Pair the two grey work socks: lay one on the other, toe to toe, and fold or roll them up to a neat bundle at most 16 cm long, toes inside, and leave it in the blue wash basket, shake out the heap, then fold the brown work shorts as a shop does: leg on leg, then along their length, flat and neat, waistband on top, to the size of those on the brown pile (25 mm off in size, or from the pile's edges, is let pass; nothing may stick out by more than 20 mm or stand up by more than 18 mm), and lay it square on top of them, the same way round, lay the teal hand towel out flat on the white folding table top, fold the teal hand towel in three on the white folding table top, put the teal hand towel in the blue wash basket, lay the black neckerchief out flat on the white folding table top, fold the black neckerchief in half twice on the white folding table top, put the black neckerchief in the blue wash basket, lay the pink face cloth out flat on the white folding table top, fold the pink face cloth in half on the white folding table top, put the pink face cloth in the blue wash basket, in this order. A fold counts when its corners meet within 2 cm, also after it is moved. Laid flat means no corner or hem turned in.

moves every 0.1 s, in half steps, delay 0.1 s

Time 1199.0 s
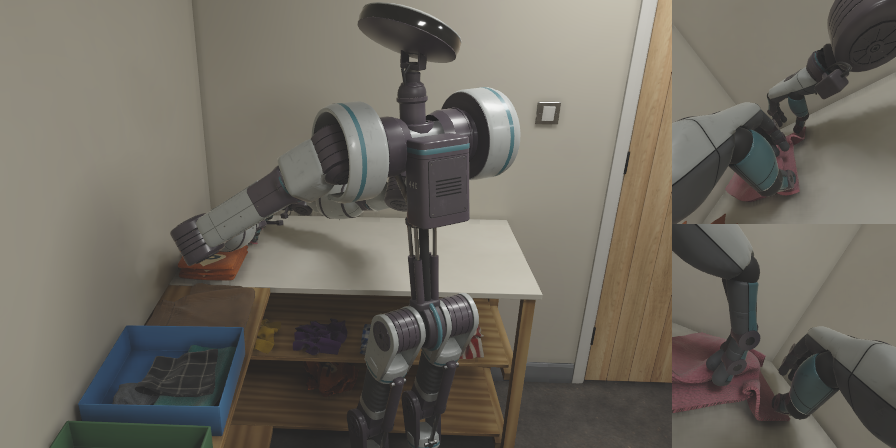C524 R420746821448579534435438544035t521530654i530586655m506586654e555686731 L421746786490588546519547414036t521470653i530414655m506414655e404681630

hold
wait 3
R500502500 L500502500
R500504500 L500504500
R498506500 L500504500
L500504500
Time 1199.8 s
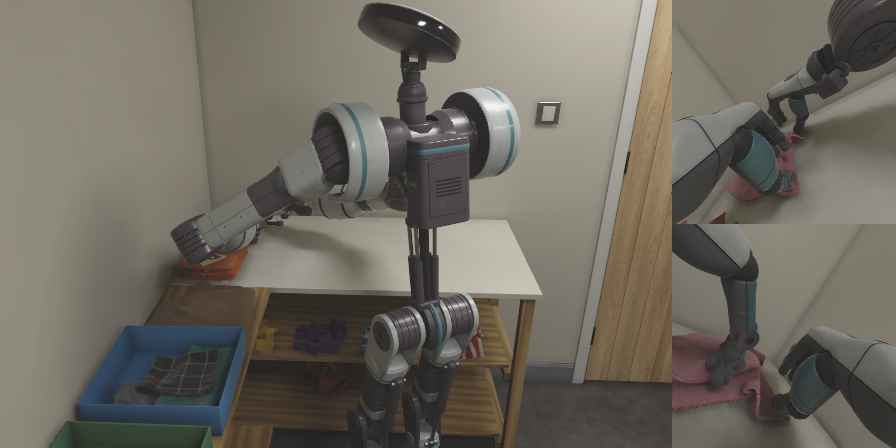C524 R420746821448579534435438544035t521530654i530586655m506586654e554686730 L421747785490588546519547414036t521470653i530414655m506414655e404681629

R500504500 L500506500
R500506502t500499499
R500506502
R500504502t500498500 Lt501502501
L498504502t501503501
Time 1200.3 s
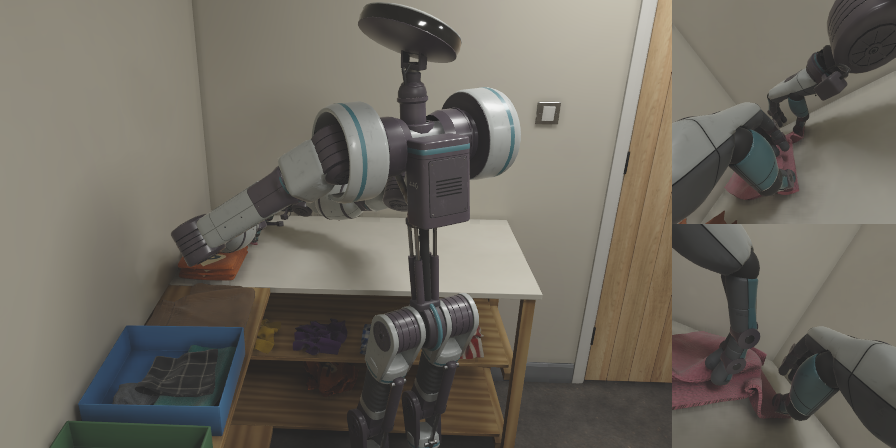C524 R420747821448579534435438544034t521532653i530586655m506586654e553686730 L421747785490588546519547414035t521469653i530414655m506414655e404682629

Rt500497501
hold
Lt500503500
Rt500496501 L500504500t500504500
R504504502 L502504500
R512504503502502498500t500495501 L504504498502502500500
R518504506 L508502497t501505501
R524502506500502500500t500494500 L511502493
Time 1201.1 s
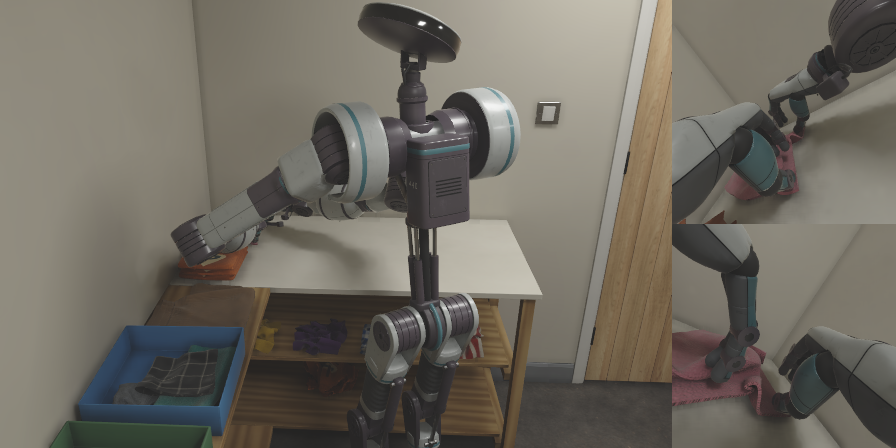C524 R422747821449579535435438544033t522533653i530586655m506586654e555687730 L421747785490588546518547414035t521469653i530414655m506414655e404682629

R528502506500502500500t499493500 L513502493
R528504504500502500500t499493500 L515504493500502500500t501505501
R530504507 L515504493
R530504505500502498500t498493501 L513504493
R530504505 L513504493
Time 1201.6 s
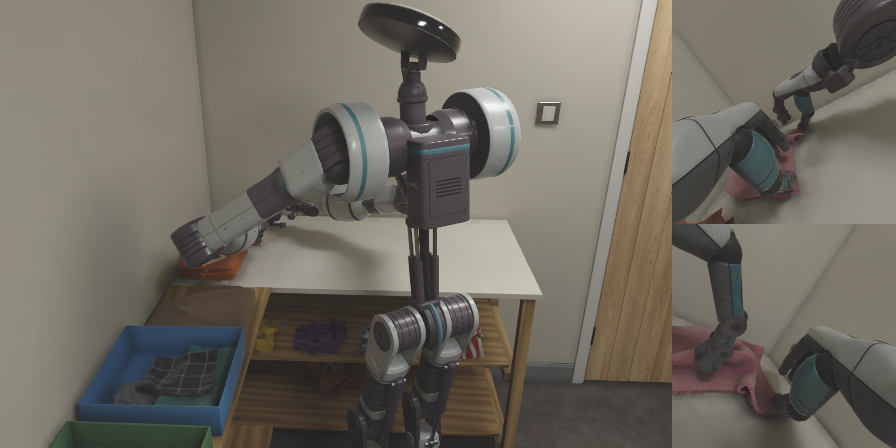C524 R429747822450579535435439545035t522530652i530586655m506586654e563690731 L425747783491588546517547414036t521470653i530414655m506414655e404683627

R530506503500502500500 L515504493500502498500
R530506503500504500500 L515502493
R530506503t498494502 L513504493500502500500
R528506504500502498500 L513504493
R528506502500502498500 L515504493500502500500
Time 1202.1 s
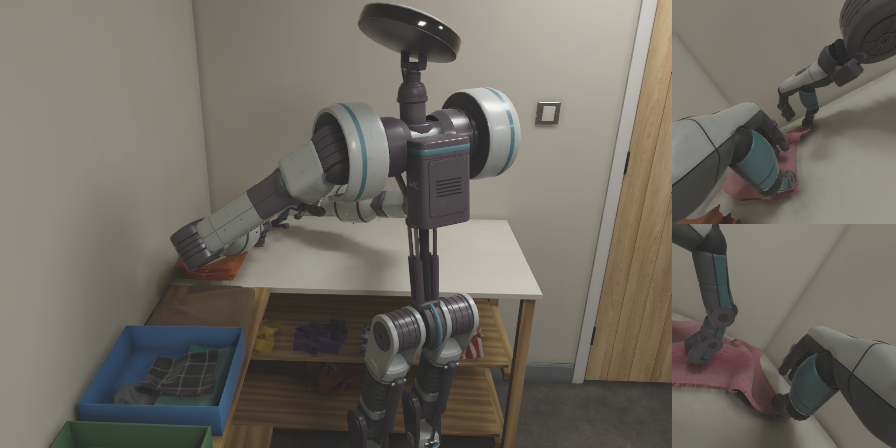C524 R436747823451579536436439547035t522531653i530586655m506586654e571693730 L428747781491588547516547413036t521471653i530414655m506414655e404683626

R530508501t498492501 L515504493
R532508501498502500500 L515504493
R530506501498504498500 L515504493500502500500
R530506501 L514506495
R528506498500502498500t498490500 L514506495
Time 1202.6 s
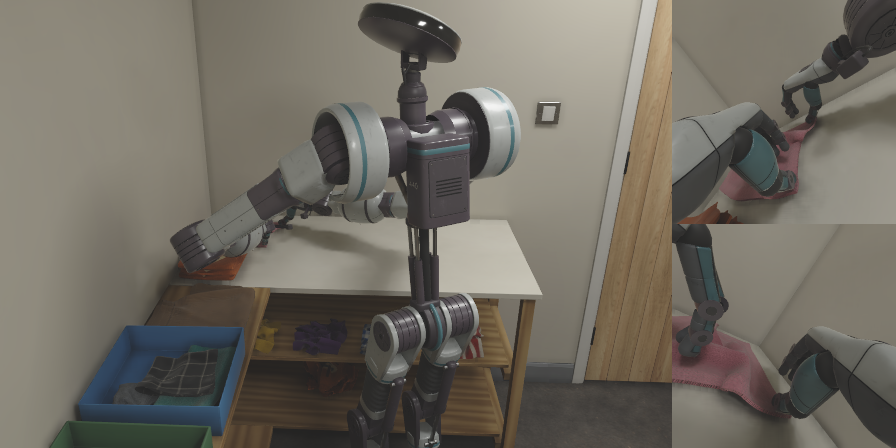C524 R443747822453580537436440549034t522531654i530586655m506586654e578696729 L431747779492588547515547413037t521471653i530414655m506414655e404684624

R530506499500502500500t498490500 L515504493
R530508499500504500500 L515504493
R530508499 L515504493
R528506497498502498500 L515504493498502498500
R530506499498504498500 L515506493
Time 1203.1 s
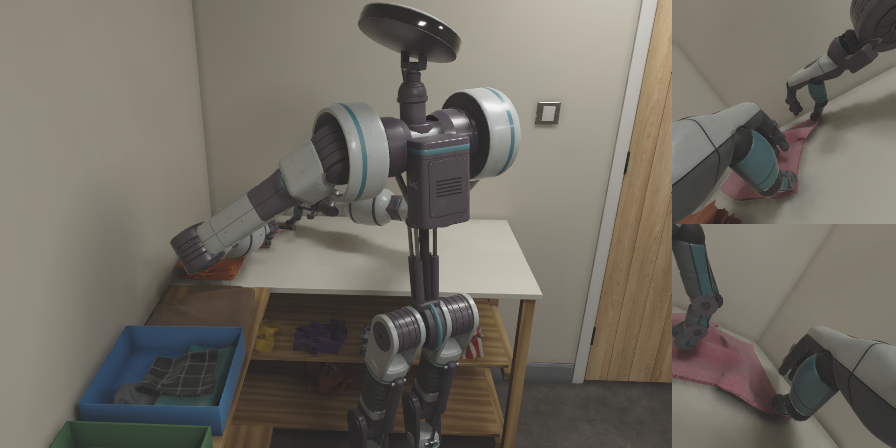C524 R450747821454581537437441550036t521530653i530586655m506586654e586699728 L435747777492588546514547413037t521471653i530414655m506414655e405685623

R530506499 L514504495
R529508495t498493501 L515504493
R530508497500502498500 L515504493t501503501
R530508497500504498500 L515506493
R529506495498504498500t499492502 L515506493500502500500
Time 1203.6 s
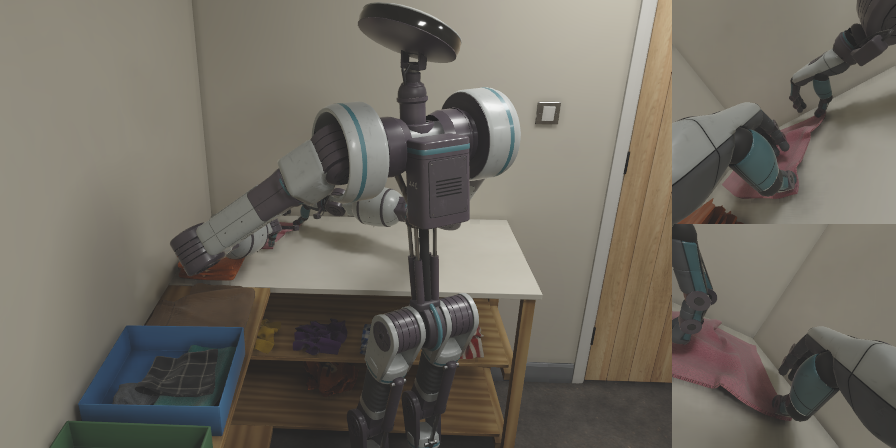C524 R458747820456581538438442552036t521529653i530586655m506586654e592701725 L438747776493589546514547413037t521471654i530414655m506414655e405685622

R529508495 L515506493t501503500
R529506495500502500500 L514504495
R531510495500504498500 L514504495
R531508493t499492501 L515504493
R531506493498502498500t499492500 L515504493498502500500
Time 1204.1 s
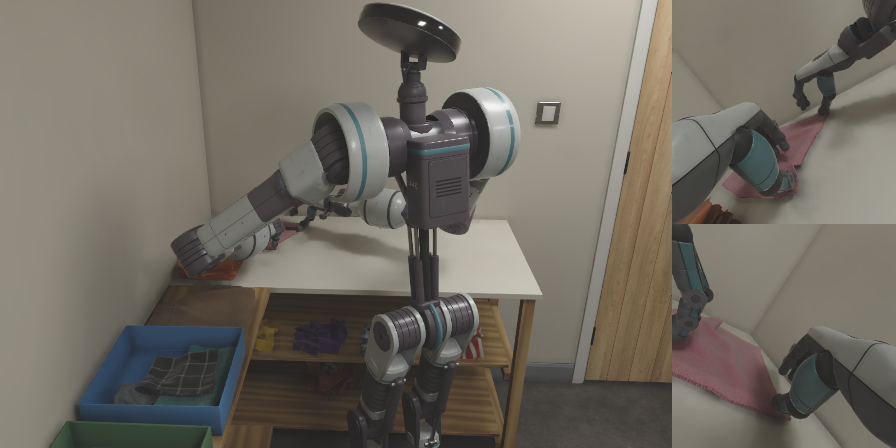C524 R465747819458582539439442554036t521530654i530586655m506586654e599704723 L441747774493589546513547412036t521470653i530414655m506414655e405686621

R529508493498502500500t499492500 L515506493
R529508493498504500500 L512504495
R529508491 L513504493
R527506490500502498500 L513504493
R525506494500502498500 L512506495
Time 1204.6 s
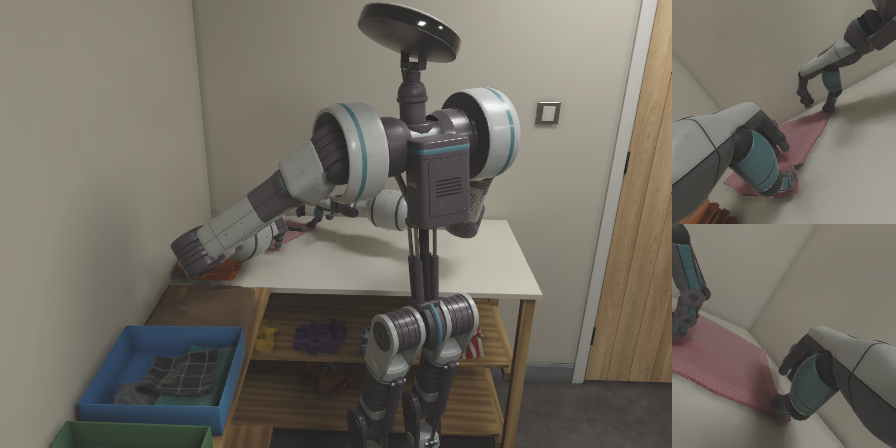C524 R472747816459582539440443556036t521530653i530586655m506586654e606706720 L444747772493589545512546412036t522470653i530414655m506414655e405686621

R520506496 L510506497
R516508495500502498500 L508504497
R510508497
hold
R502506500 L502506500
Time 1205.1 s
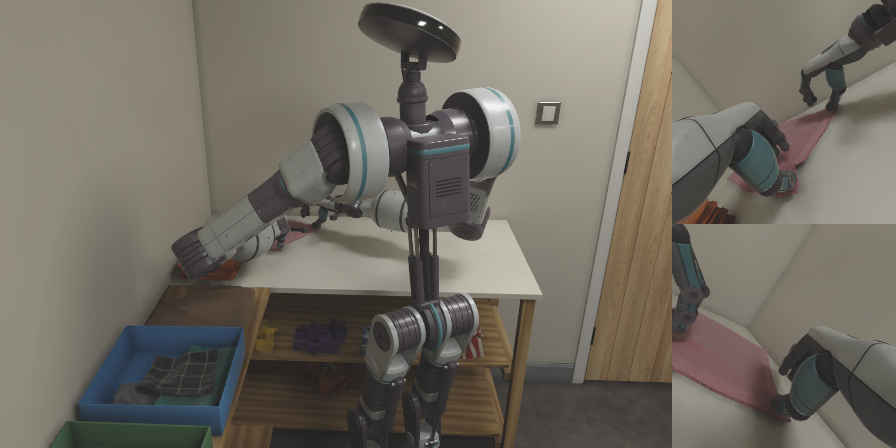C524 R475747815460583539440444557036t521529653i530586655m506586654e608707718 L446747772493589545512546412036t522470653i530414655m506414655e406687620

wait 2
R502506498t500493501 L502504500500502500500t500503501
R506506497498502500500 L502504498
R511506493 L505504494500504498500
R515504489500504500500 L507506491500504498500
R520504484500504498500 L507504489500506500500
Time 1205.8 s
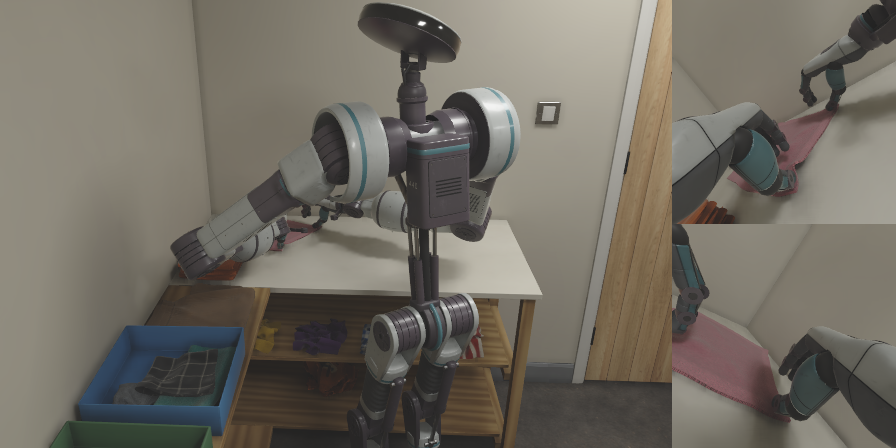C524 R477747814461583539441444558037t522529653i530586655m506586654e610708716 L447747771495589546511546412036t521470653i530414655m506414655e405686619

R520506480498506498500t499494501 L507504485500508500500
R524506480498506498500 L507504485500508500500
R522508478498506500500 L507504485500508500500t501504500
R524506478498506500500 L509504487500508500500
R522506478498506500500t500494501 L509504487498508498500
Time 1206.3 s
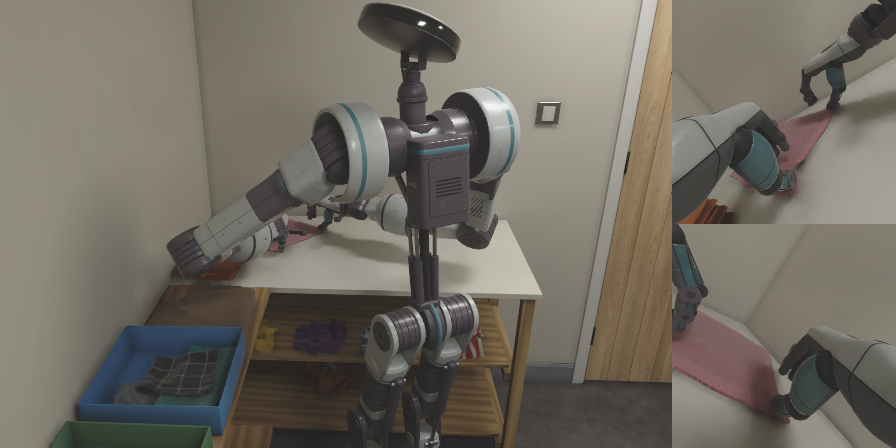C524 R482747808463584540444446562036t521530653i530586655m506586654e614712710 L449747767497589546504546411036t522470653i530414655m506414655e403684617

R524506478500506498500t500494501 L509504485498508498500
R522508478500506498500 L507504485500508500500t500504501
R522506478498506498500 L507504485500508500500
R522506478498506498500 L509504485500508500500
R522506478498506498500 L509504487500508500500t500504500
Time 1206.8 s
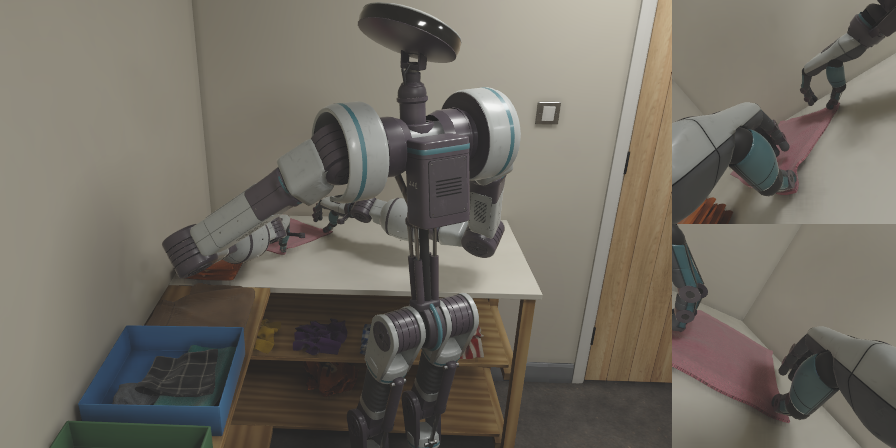C524 R488747803466585541446447565036t521530654i530586655m506586654e617715703 L451747763501589546498546411036t522470653i530414655m506414655e401682614

R522506478498506498500 L509504487500508498500
R522506478498506498500 L507504487500508498500
R522506476498506500500t499494500 L507504485500508500500
R520506476498506500500 L509504485498508500500
R520506476 L509504485498508500500t500504501
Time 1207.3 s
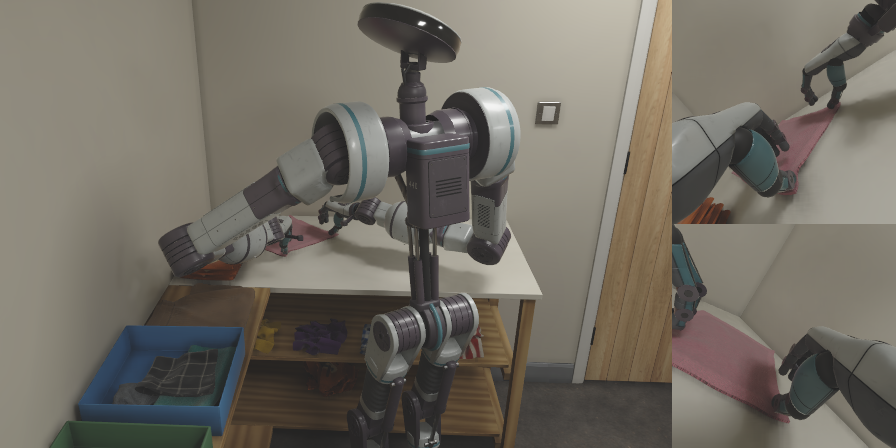C524 R493747797468586541449448569036t521530653i530586655m506586654e621718695 L453747760504589545492545411036t521470653i530414655m506414655e399680612

R520506478500504498500 L509504487500506500500
R520506478500506498500 L507504487500506500500
R520506476 L509504485
R520506474498504498500 L509504487500504498500
R520506476498504498500 L511504487500506498500
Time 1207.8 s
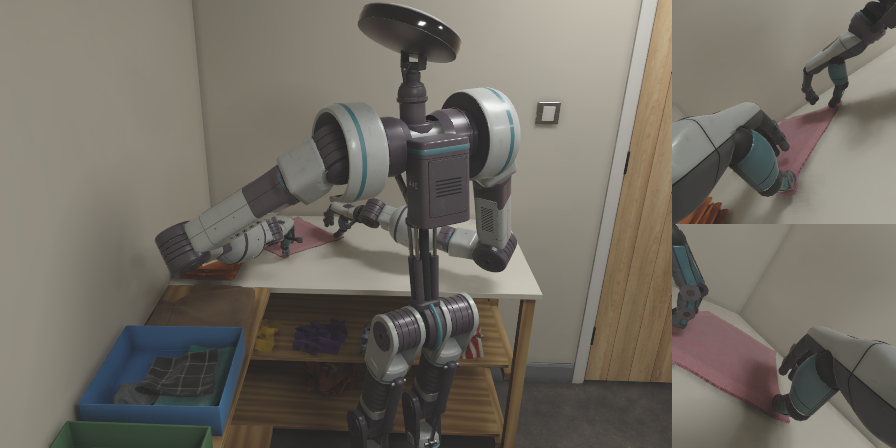C524 R498747791471586542451449571036t521530653i530586655m506586654e624721688 L455747756506589545488545412036t521470653i530414655m506414655e398678610

R518506476498506500500t500493501 L509504487
R518506476 L507504485500504500500
R518506474500504500500 L507506485500504500500
R520506476500504498500 L509506485500506500500
R518506474498506498500t499493501 L511504487
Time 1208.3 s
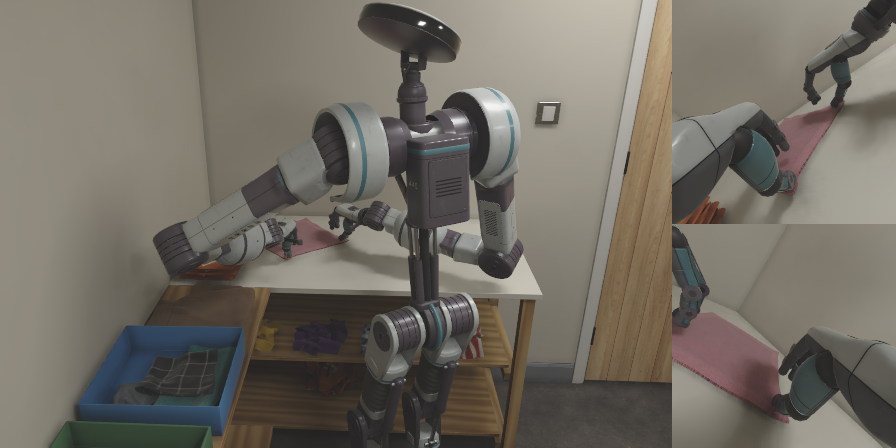C524 R503747784472586542454450573035t522530653i530586655m506586654e627723681 L457747753508589545484546412036t521470653i530414655m506414655e397677608

R518506476 L509504487500506498500t501504501
R518506474500504500500 L509504487
R518506474500504498500 L509504487500504500500
R516506473498504498500 L509504487500504500500
R516504473498504498500 L507504487500506500500
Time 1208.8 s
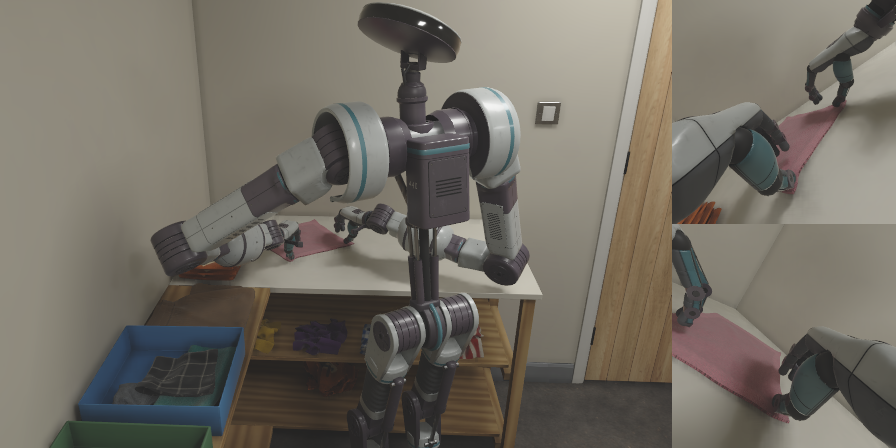C524 R507747778475587542456451575035t521530653i530586655m506586654e629724674 L460747749510589545481546413036t521470653i530414655m506414655e396676606

R516504473500506500500 L509504487500506500500
R516506473500506500500t499492501 L509502487498506500500
R516506473 L509502487
R516504473498504498500 L509504489500504498500t501505501
R514506477 L509504489t501504500
